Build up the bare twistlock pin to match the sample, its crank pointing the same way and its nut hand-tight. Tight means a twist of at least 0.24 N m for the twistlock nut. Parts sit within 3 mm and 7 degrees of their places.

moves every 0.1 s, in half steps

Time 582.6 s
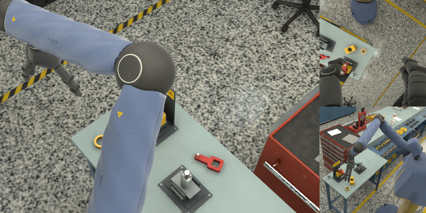C557 R411773452500600500408500539153t500408677i515590678m485590678e490667376

R497498499t500501500i500499500m500499500
R503508497500498500500t500509500i500491500m500491500
R513524495500492500500t500512500i500488500m500488500
R527542492500482500500t500511500i500489500m500489500
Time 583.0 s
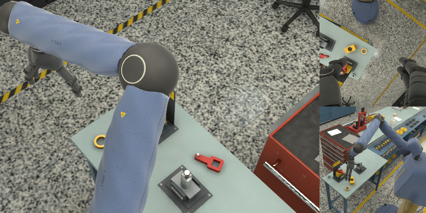C557 R413777451500600500406500535140t500418677i515580679m485580679e492668376

R538556488500470500500t500509499i500490499m500490499
R548566486500458500500t500507500i500489500m500489500e540520500
R554576484502446499500t500506500i500489500m500489500e542520499
R553580482502440499500t500506500i500489500m500489500e542522499
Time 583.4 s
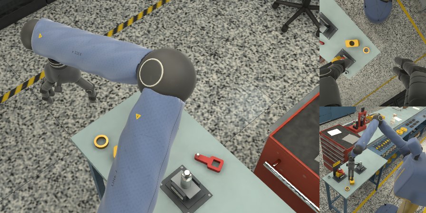C557 R424793449500600500400500502118t500427677i515567678m485567678e500672376

R553582482500432500500t500507500i500489500m500489500e539524501
R552578485500430500500t500507500i500489500m500489500e534520500
R553576487500428500500t500508500i500490500m500490500e532520499
R552576485500428500500t500508500i500495500m500495500e528520500
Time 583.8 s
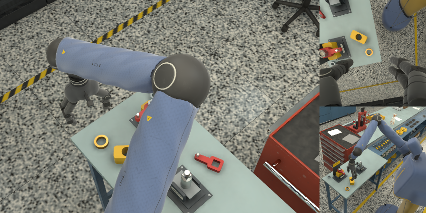C557 R436810446500600499413500451097t500436677i515555678m485555678e508675376

R552576485502428499500t500509500i500496500m500496500e526520501
R552574485502428499500t500509500e525520504
R552576485500428500500t500499500i500497500m500497500e523522504
R553576487500430500500t500506499i500491499m500491499e528532507
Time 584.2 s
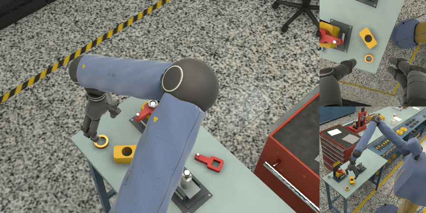C557 R448827443500600499450499413088t500442677i515552678m485552678e513679376

R554580484502432499500t500503500i500499500m500499500e548556510
R554584484502436499500e569582513
R554582484502444499500t500501500e570588510
R548578486500454500500i500502500m500502500e567588507
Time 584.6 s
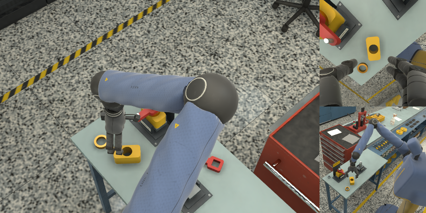C557 R460845440499600500493500400082t500446677i515551678m485551678e525694378

R538572488500466500500e548576508
R522558492502482499500e525554510
R507544495501494497500
R499524498
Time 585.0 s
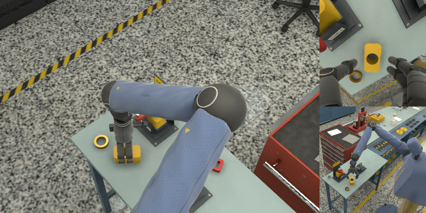C557 R465857439500600500506500400083t500447677i515552678m485552678e531705380

R497510499
hold
hold
hold
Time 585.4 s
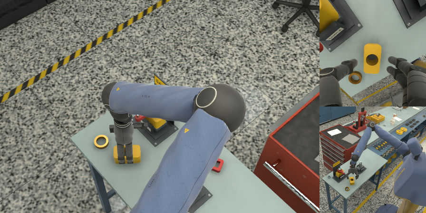C557 R465858439500600500505500400083t500447677i515552678m485552678e531706381

hold
R496496500
R493494498
hold
hold
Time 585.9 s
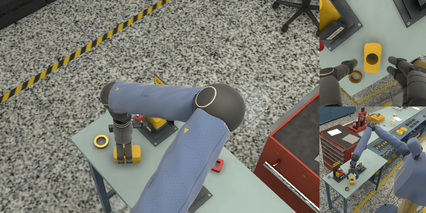C557 R464857439500600500505500400083t500447677i515552678m485552678e531706381

hold
R498516501t500505500i500495500m500495500
R499536503500498500500
R500546504t500505500i500495500m500495500e512558515
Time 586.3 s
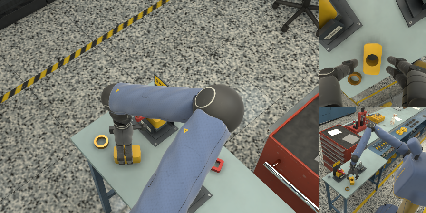C557 R464861439500600500506500400077t500450677i515549678m485549678e531709382

R499546503t500505500i500495500m500495500e523570511
R497540499t500505500i500495500m500495500e518556508
R497532497t500505500i500495500m500495500
R496514500502500499500t500505500i500495500m500495500
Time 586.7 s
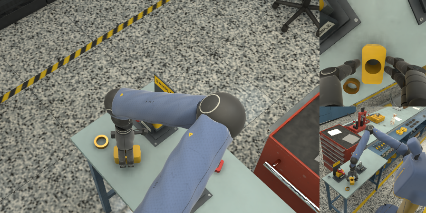C557 R465870440500600499506499400066t500455677i515543678m485543678e533720384

Rt500505500i500495500m500495500
Rt500505500i500495500m500495500
R499498498t500505500i500495500m500495500
Rt500505500i500495500m500495500
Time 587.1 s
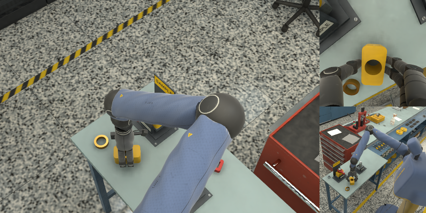C557 R465871440500600500506500400055t500461677i515538678m485538678e533720384

R497498499t500505500i500495500m500495500
Rt500500499i500499500m500494500
Rt500504499i500496499m500497499
Rt500513497i500490498m500491498
Rt500522494i500484496m500485496
Rt500523493i500483495m500483495
Rt500523493i500483495m500482495
hold
Ri500483496
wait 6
R499494496
R499490496
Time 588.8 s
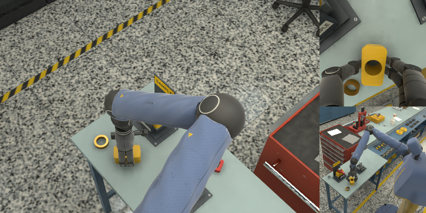C557 R465871440500600500506500400047t500464676i515534678m485534678e534720384

R497486499
R497482499
R497480499
R497478499
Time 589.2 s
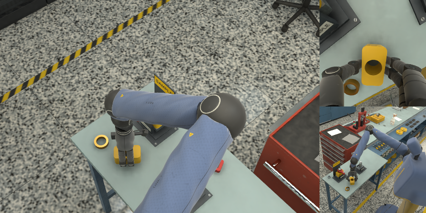C557 R465870439500600500506500400047t500465676i515534678m485534678e534720384

R496480500
hold
R497476499
hold
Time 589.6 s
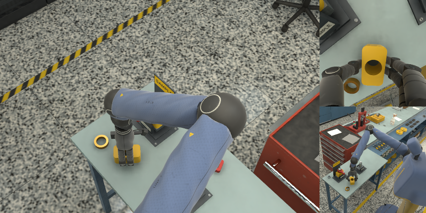C557 R465869439500600500506500400047t500465676i515534678m485534678e534719383

hold
R497486499
R498480501
R497474499
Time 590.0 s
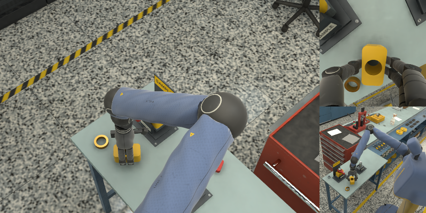C557 R465867440500600500506500400047t500465676i515534678m485534678e534718383

R497470499
R497462499500502500500
R499454498500504500500
R500444496500508500500e503474486
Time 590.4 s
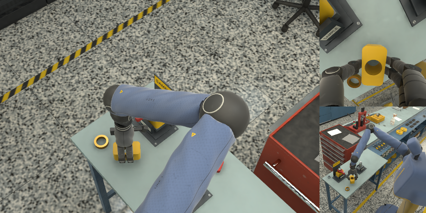C557 R465862439500600500505500400047t500465676i515534678m485534678e535714381

R502436495500510500500e504470483
R508428493500514500500e511468477
R517422487500518500500e518462468
R527418479498522501500e527460458
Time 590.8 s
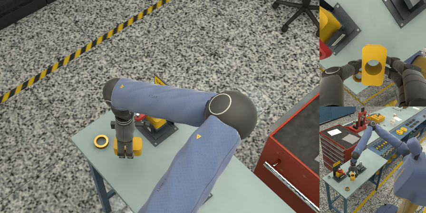C557 R467850438500600501494501400047t500465676i515534678m485534678e538707376

R539416473500528500500e534460449
R551422464500532500500e545464438
R562432460500534500500e552474434
R571444455498536501500e555482430
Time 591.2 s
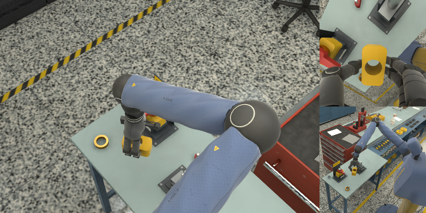C557 R478836431500600501472501404047t500465676i515534678m485534678e548699362

R572454452498536501500e555490429
R573462449497536499500e556494426
R577464448497536499500e554494422
R577466448500534500500e552498421
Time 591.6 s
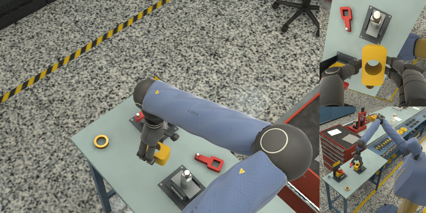C557 R495829421499600500447500415047t500465676i515534678m485534678e561697346

R577468448499532498500e551500419
R573470449499526498500e544504424
R568474453498522501500e537504428
R556478462498518501500e533506439
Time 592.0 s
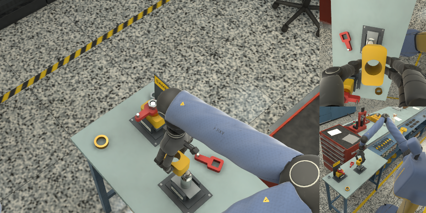C557 R511826410499600501431500428047t500465676i515534678m485534678e571698329

R548484469499514498500e526508450
R532490477e517508466
R522496483e511508479
R507494491500500500500e507508489
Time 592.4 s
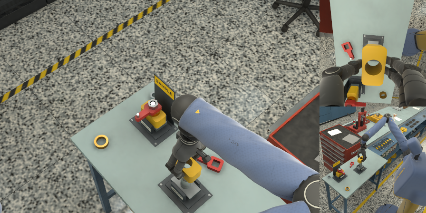C557 R520826405500600500427500432047t500465676i515534678m485534678e576699321

Re503502497
Re500500500
Re498498501
R497488499e498500501
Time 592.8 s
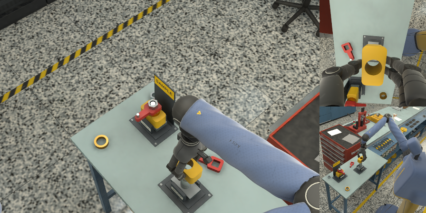C557 R520826405500600500426500432047t500465676i515534678m485534678e576700320

hold
R497488499
R500498500498502501500
R502510499e500512511
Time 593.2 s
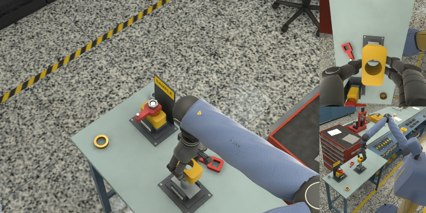C557 R521827405500600500426500433047t500465676i515534678m485534678e576700321

R500514500497502499500e500514513
R498508501e500512511
R497510499e502512506
R497514499e506518504
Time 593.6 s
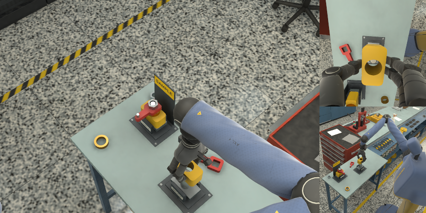C557 R521833405500600498425499433047t500465676i515534678m485534678e576703323

R497522499e513538506
R497526499e517554506
R497530497e514550508
R497530497e507534508
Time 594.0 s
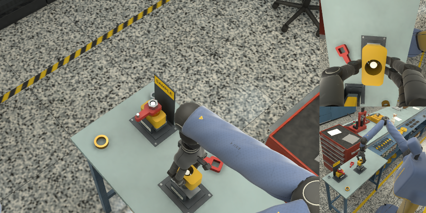C557 R521841405500600498425499433047t500465676i515534678m485534678e579712325

R497530499e503526509
R497530499e503524509
R497528499e505524507
R497524499e503522507
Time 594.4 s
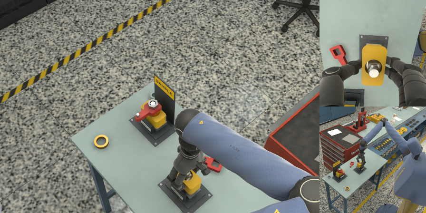C557 R521850405500600499425499433047t500465676i515534678m485534678e579717328

R497520497e502518506
R497514499e500514506
R497506499e500512504
R497500499e501512502
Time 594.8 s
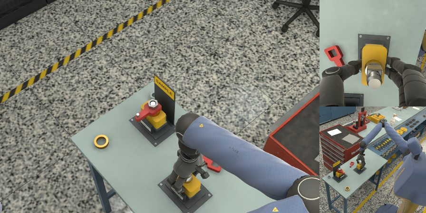C557 R521856405500600498425499433047t500465676i515534678m485534678e579720330

Re503506497
hold
hold
hold
R497500499t500511497i500491498m500491498
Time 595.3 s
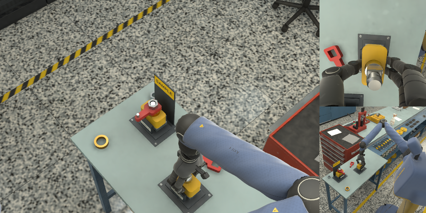C557 R521857405500600499425499433047t500465676i515534678m485534678e580721330

Rt500499500i500499500m500499500
R497498499t500498500i500502500m500502500
R497494499t500498500i500503500m500503500
R497478499t500497500i500504500m500504500e501488491
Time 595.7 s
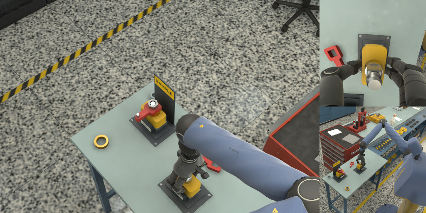C557 R521856405500600499425499433052t500462676i515537678m485536678e580721330

R494460500t500493500i500508500m500508500e500476487
R474442512t500484500i500517499m500517499e489470504
R452438526i500515500m500515500e478468527
R428456542t500490500i500510500m500510500e465474556
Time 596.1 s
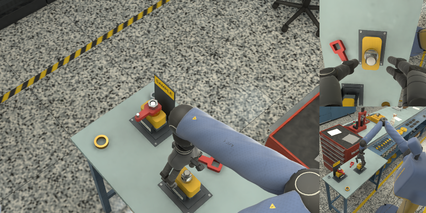C557 R515845409500600499425499433082t500448676i515552678m485552678e577714332

R409478553500500500500i500503500m500503500e453486579
R402498558e449500587
R400506558e442506592
R403512555e441512588
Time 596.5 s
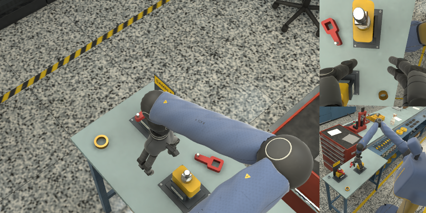C557 R494845421500600499425499433085t500446677i515553678m485553678e565712351

R403510555e440514584
R401512556e435518584
R401512556e432520581
R402512558e432518574
